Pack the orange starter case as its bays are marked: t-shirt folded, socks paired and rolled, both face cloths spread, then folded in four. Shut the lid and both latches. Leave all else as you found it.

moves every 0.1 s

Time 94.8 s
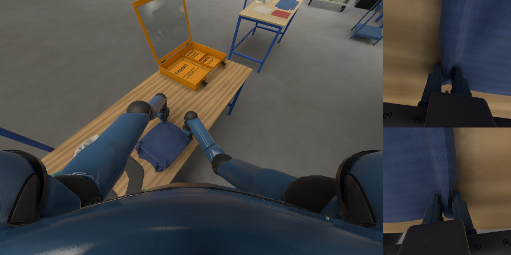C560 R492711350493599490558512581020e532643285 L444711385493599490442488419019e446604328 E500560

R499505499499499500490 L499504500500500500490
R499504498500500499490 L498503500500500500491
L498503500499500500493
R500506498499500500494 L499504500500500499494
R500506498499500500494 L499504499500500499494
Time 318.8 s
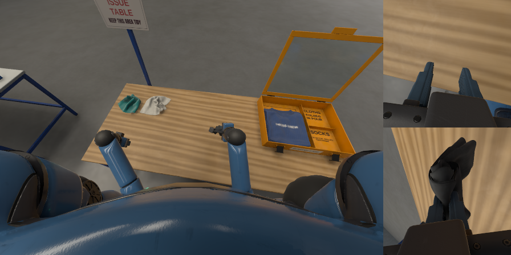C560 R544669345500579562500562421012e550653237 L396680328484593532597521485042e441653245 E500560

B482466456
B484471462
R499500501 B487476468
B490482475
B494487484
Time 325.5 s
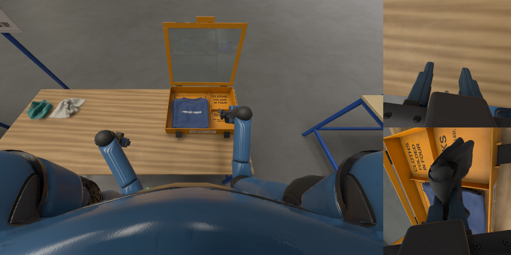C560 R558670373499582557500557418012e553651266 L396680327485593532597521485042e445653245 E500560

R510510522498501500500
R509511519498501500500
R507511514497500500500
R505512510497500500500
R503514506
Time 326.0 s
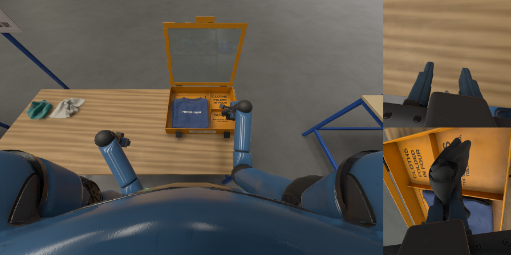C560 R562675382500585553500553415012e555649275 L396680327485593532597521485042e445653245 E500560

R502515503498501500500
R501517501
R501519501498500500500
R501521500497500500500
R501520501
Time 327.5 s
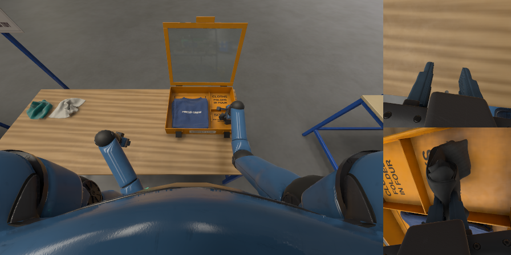C560 R563701391500593538500538407012e556642290 L396680327485593532597521485042e445653245 E500560

R500509512
R500508512
R500507512
R500508512
R500508510
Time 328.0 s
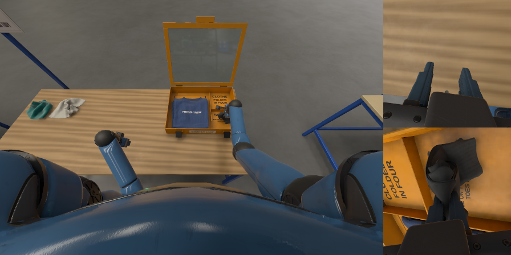C560 R563706398500593538500538407012e556637298 L396680327485593532597521485042e445653245 E500560

R500506509
R500506508501501500500
R500506508503501500500
R500505508506500500500
R500505507508500500500
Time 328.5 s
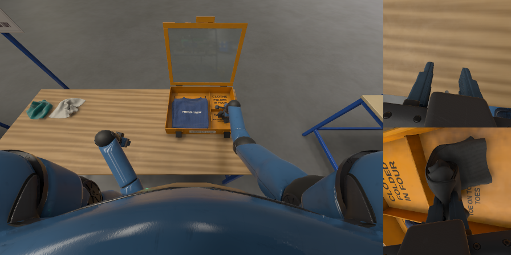C560 R563710403500591542500542409012e556634302 L396680327485593532597521485042e445653245 E500560

R500505504509500500500
R500504502510500500500
R500504500510500500500
R500504498509500500500
R500504496509501500500
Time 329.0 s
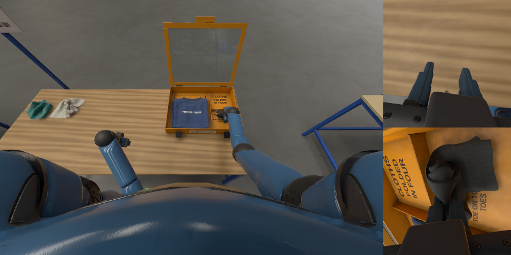C560 R563713404500582557500557418012e556639295 L396680327485593532597521485042e445653245 E500560

R500504494509501500500
R500503491510500500500
R501503490510500501500
R500502493
R500500498502500500500
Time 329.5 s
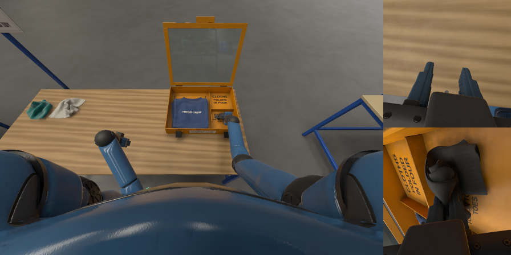C560 R563715400500572569500569428012e556645285 L396680327485593532597521485042e445653245 E500560

hold
hold
hold
hold
hold
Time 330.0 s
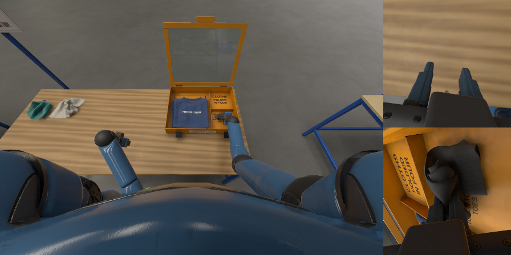C560 R563715400500572569500569428012e556645285 L396680327485593532597521485042e445653245 E500560

hold
hold
R503500497499497500500
R505501495498495500500
R505501494498495500500
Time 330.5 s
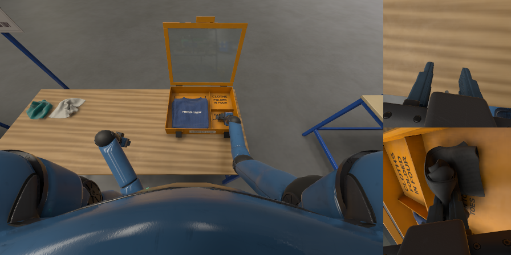C560 R564715399498573568502568427012e557645284 L397680327485593532597521485042e445653245 E500560

R505501495497495500500
R504502495497496500500
R504502496497497500500
R504503496497498500500
R503503497497498499500
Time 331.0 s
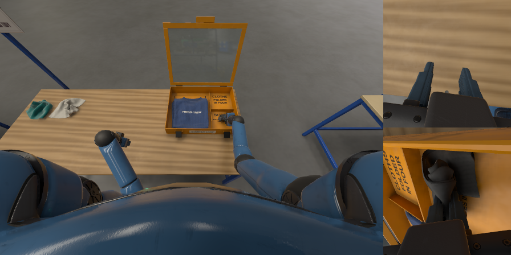C560 R566716397493577564508564424012e558645285 L396680327485593532597521485042e445653245 E500560

R502503498
R501501499499500500500
hold
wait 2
R500500500500500500510
R500499500500500500512
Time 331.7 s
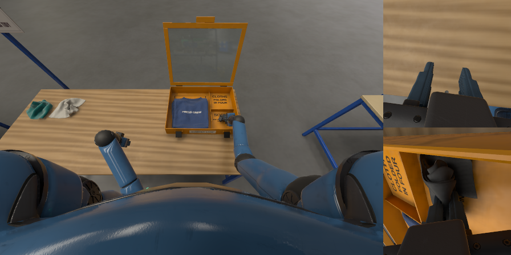C560 R567717396493579561510562422012e558644286 L396680327485593532597521485042e445653245 E500560

hold
R500499499499500500511
R500499499
R500498500499499500503
R500497499498499499500
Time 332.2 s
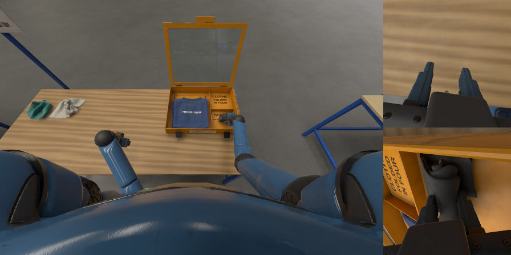C560 R567716396492580560510561421033e558644286 L396680327485593532597521485042e445653245 E500560

R501495497498500499500
R500493495497500500500
R500491494497500500503
R500489494497500500500
R500489494496500500500
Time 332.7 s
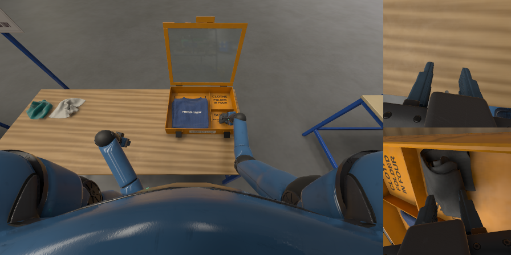C560 R567713394493582556511557418036e558645284 L396680327485593532597521485042e445653245 E500560

R500488496496501499500
R499487497495501499503
R498486496495501500500
R497485496494501499500
R496484497494502499500
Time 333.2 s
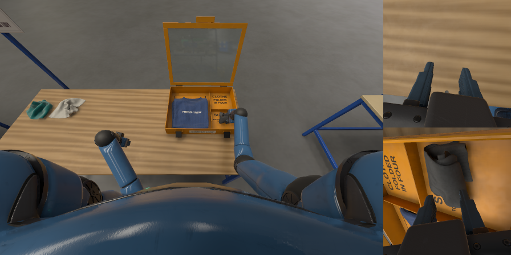C560 R566705391495588548510548413039e557645284 L396680327485593532597521485042e445653245 E500560

R496482498493502499503
R495482497493502500500
R495482497493502500500
R496488499
R499496500498501500500
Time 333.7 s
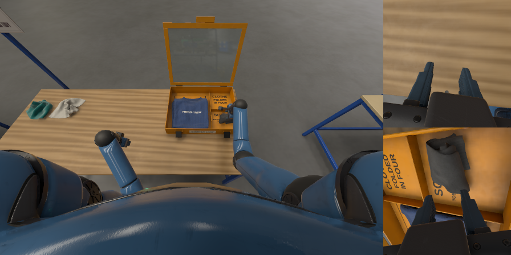C560 R564696390497592538507538408042e556643288 L396680327485593532597521485042e445653245 E500560

hold
hold
hold
R497491496500494496504 L511499509500499499504
R494482493500489493508 L523497519500499497508
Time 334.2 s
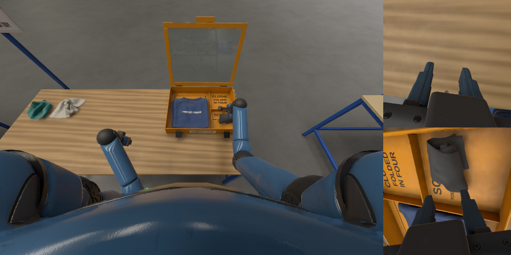C560 R563693389499593537513537408042e556643288 L400680330485594532597520486042e444653245 E500560

R493480492500487493500 L527497522499499496500
R493481492500487493512 L525497522499499497511
R493481492500487494500 L525497521500499497500
R492483492500487494503 L525497520500499497504
R492485492500487494500 L524497518500498497500
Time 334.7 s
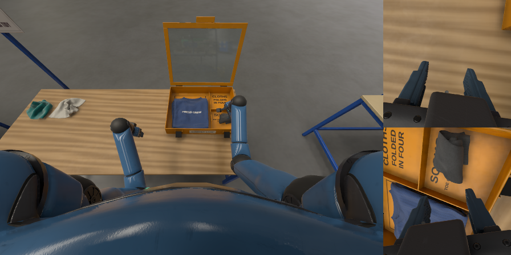C560 R559683384501593538540534415057e554645284 L414678342490595531598514488057e442653252 E500560

R491486492500487495503 L522497517500498497503
R491489492500487495500 L521498515500499497500
R491492492500487496503 L520498514500499497500
R490495492499487496500 L520498513500499497500
R490496493499487497500 L519498513501499498505
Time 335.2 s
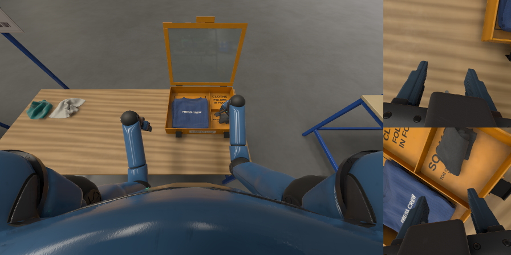C560 R554679380500593537563529428063e553646282 L425677350494595531599509491065e441653259 E500560

R490496493499487497500 L518498512500499498500
R489497492499487496505 L518498512500499498503
R488497492499487496500 L518498512500498498500
R488497492499487496503 L517498511500498498500
R488498492499487496500 L517498510500499498500
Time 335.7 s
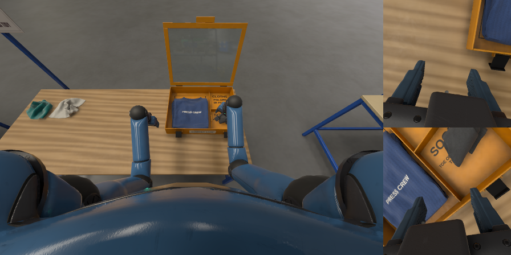C560 R548677376497594535581523446071e551647280 L435677357496595530600506494068e442652265 E500560

R487498492499487496500 L517498510500499498505
R486497492499487496500 L516498510501499498500
R486498492499487496504 L515498509501499498500
R486498492499487495500 L515498508500499498500
R486498492499487495500 L515498508500498498504
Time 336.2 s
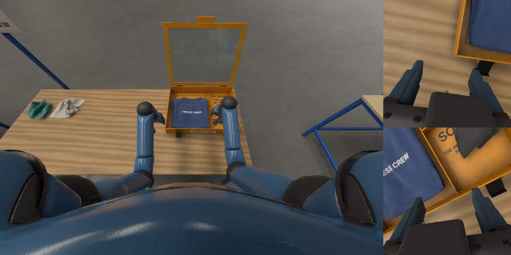C560 R540676372497594533593514467075e549648278 L444676362499595531600503496077e444650269 E500560

R485499493499487495500 L514499508
R485499493499487495504 L513499507500499499500
R484499492500487495500 L512498506500499499500
R484499492500487494500 L512498505500498499503
R483499492500487494500 L511499504
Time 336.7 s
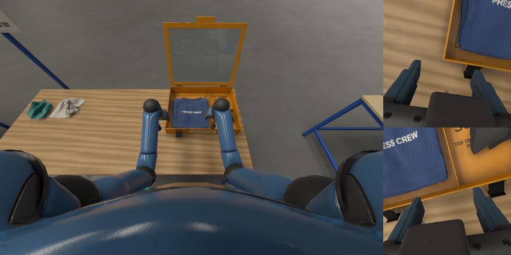C560 R532676368499595531599505489079e546648276 L450675365499595530600501499080e446649273 E500560

R484499493500488495500 L510499503500499499500
R490500496499493497500
hold
R500499500500500500500 L500500500
hold
hold
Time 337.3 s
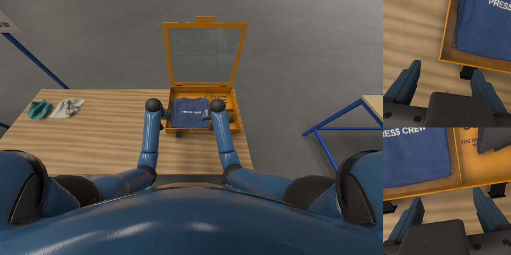C560 R528675366500595531600500500079e545648275 L453675366500595530600500500080e446649274 E500560

B500502500
B500505500
B500509500
L499500500 B501513500
B501516500
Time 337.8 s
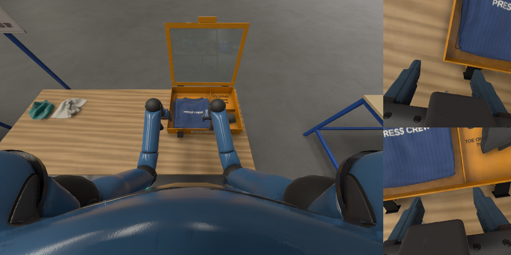C560 R528675366500595531600500500079e545648275 L453675366500595530600500500080e447649274 E500560

B501519500
R499500500 B501522500
B501526500
B501529500
B501532501
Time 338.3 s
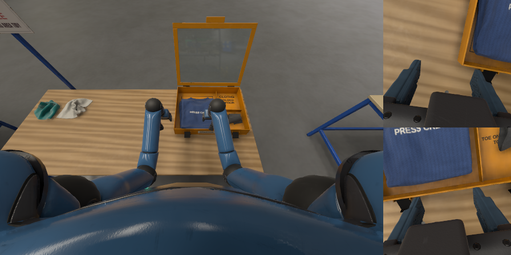C560 R527675366500595531600500500079e546648275 L453675366500595530600500500080e447649274 E500560

B501535501
B502539500
B502542500
B502544500
B502546500
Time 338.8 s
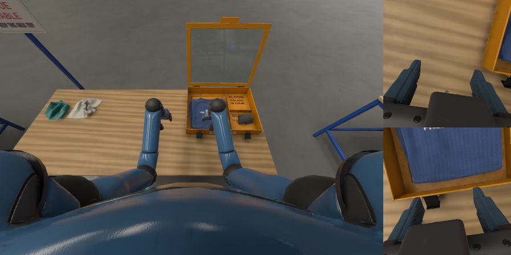C560 R528676366500595531600500500079e547648275 L453675366500595530600500500080e449649274 E500560

B502549500
B502551501
B502553501
B502555500
B503558500
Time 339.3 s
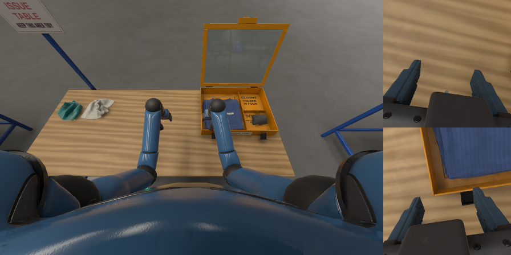C560 R528675366500595531600500500079e545648275 L453675366500595530600500500080e446649274 E500560

B503560500
B503561500
B502562500
B502563501
B503564501
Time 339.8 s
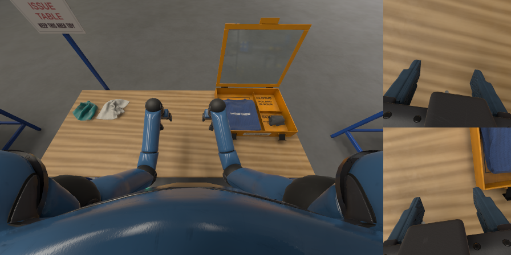C560 R528676366500595531600500500079e545648275 L453675366500595530600500500080e446649274 E500560

B503565500
B503566500
B503566501
B503566501
B503567500
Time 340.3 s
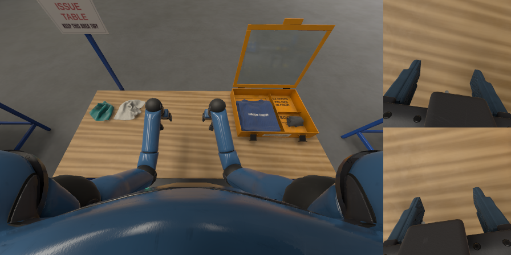C560 R528675366500595531600500500079e549648275 L453675366500595530600500500080e450649274 E500560

B503567500
B502567500
B502566501
B503565501
B503564500
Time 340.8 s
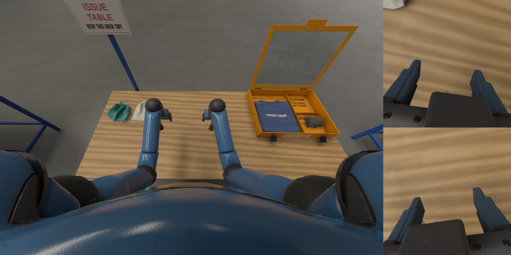C560 R528675366500595531600500500079e549648275 L453675366500595531600500500080e450649274 E500560

B503564500
B503562500
B503561501
B502560500
B502558500
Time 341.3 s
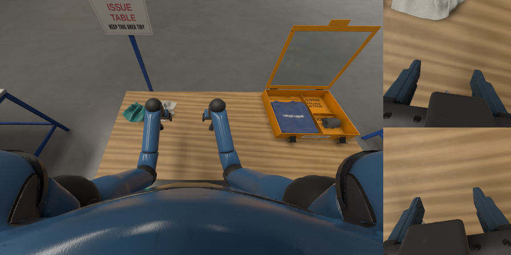C560 R528675366500595531600500500079e545648275 L453675366500595530600500500080e446649274 E500560

B502556500
B502554501
B502551501
B502549500
B502547500
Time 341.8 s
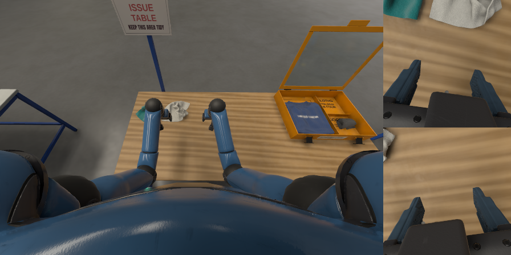C560 R528675366500595531600500500079e548648275 L453675366500595530600500500080e449649274 E500560

B502544500
B502541500
B502539500
B502536501
B501532501
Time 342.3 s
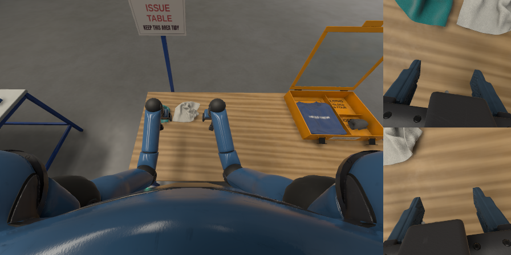C560 R528675366500595531600500500079e547648275 L453675366500595530600500500080e449649274 E500560

B501529500
B501526500
B501523500
B501520500
B501516500
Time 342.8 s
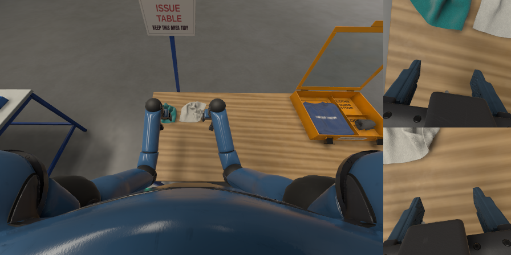C560 R528675366500595531600500500079e546648275 L453675366500595530600500500080e448649274 E500560

B501513500
B500509500
B500506500
hold
hold
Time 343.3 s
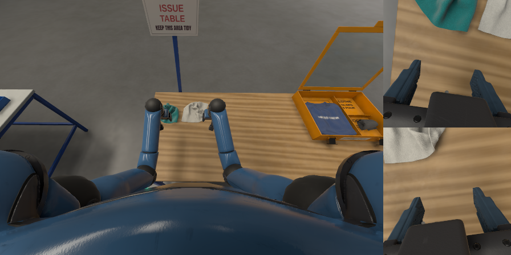C560 R528675366500595531600500500079e545648275 L453675366500595530600500500080e447649274 E500560

hold
hold
hold
hold
hold
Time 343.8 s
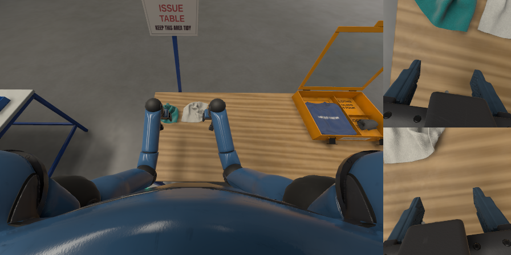C560 R528675366500595531600500500079e545648275 L453675366500595530600500500080e446649274 E500560

R500504500e500504500 L500504500e500504500
R500511500e500511500 L500511500e500511500
R500518500e500518500 L500518500e500518500
R500523500e500521499 L500523500e500521499
R500526500e501522498 L500526500e500522498
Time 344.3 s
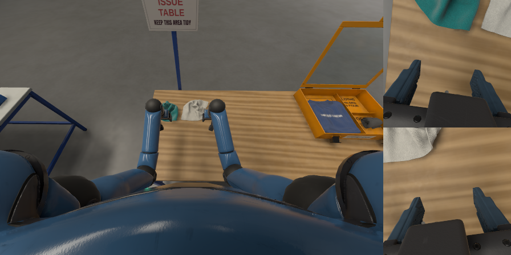C560 R528677366500595531600500500079e545647275 L453676366500595530600500500080e446648274 E500560

R500523500e500521499 L500523500e500521499
R500520499e500521500 L500520499e500520500
R500519499e500520500 L500518499e500520500
R500519500e500520500 L500519499e500520500
R500520500e500520500 L500520500e500520500
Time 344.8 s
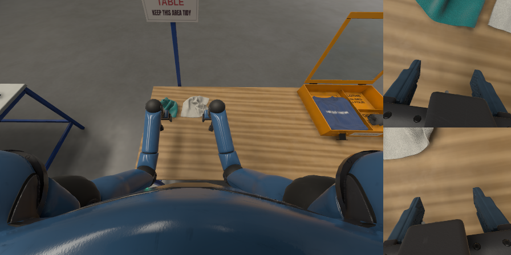C560 R528677366500595531600500500079e545648275 L453677366500595530600500500080e446648274 E500560

R500520500e500520500 L500520500e500520500
R500518500e500520501 L500518500e500520501
R500512500e500519502 L500512500e500519503
L500505500
hold
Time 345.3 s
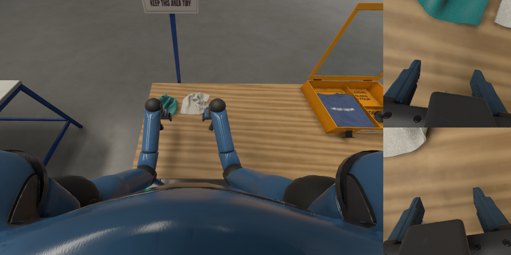C560 R528675366500595531600500500079e545648275 L453675366500595530600500500080e446649274 E500560

hold
hold
hold
B501499500
B505492499
B511482498
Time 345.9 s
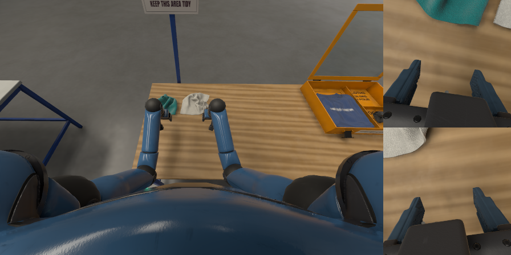C560 R528675366500595531600500500079e546648276 L453675366500595531600500500080e447649275 E500560

B515476497
L505500502 B513479497
hold
hold
hold
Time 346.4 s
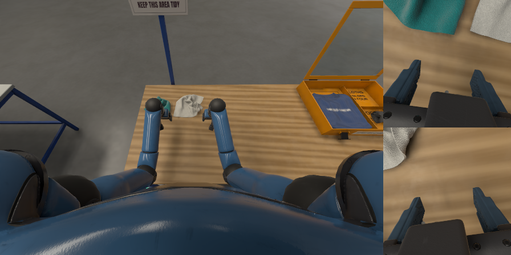C561 R526676365499595530600501500079e542648273 L452675365499595530600501500080e443649272 E500560

R494496496
hold
hold
hold
hold
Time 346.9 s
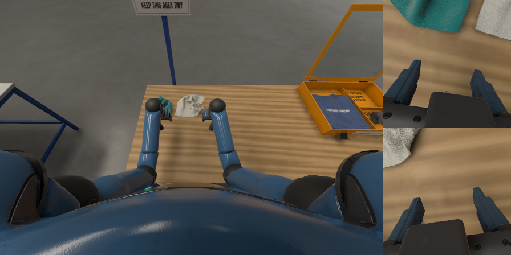C560 R527676366500595531600500500079e544648275 L452675366500595530600500500080e445649274 E500560

hold
hold
R496497504500501500500 L502500502498506501497
R495497510500502500496 L506500506497511503494
R495497512500502500500 L507500508496513504500
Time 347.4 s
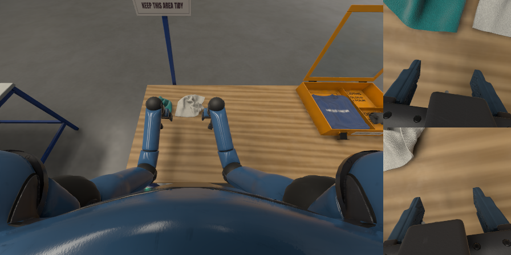C560 R527675368501595531600500499079e544648278 L454675367500596528600502492080e447648277 E500560

R495497511501502500494 L507501508496514504491
R494496510501503500500 L506500507497514503500
R493497509501503500497 L505500505497513503497
R493497510501502500500 L505500505497513503500
R494498511500502500500 L506501507497513503497
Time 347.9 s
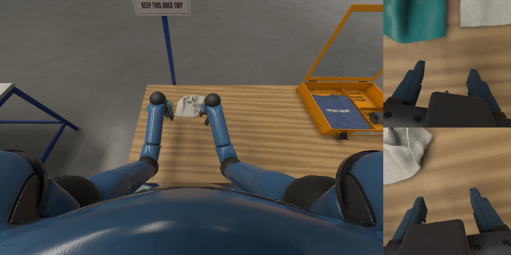C560 R524673373502595532600500494070e542645283 L457676370500597522595507469068e448645284 E500560

R495499511500502500500 L506501507498514503500
R495499511501503500496 L506501507498514503500
R495499510501503500500 L505501507498514503500
R495498509501503500500 L505501506498513503495
R495499509 L505501506498513502500
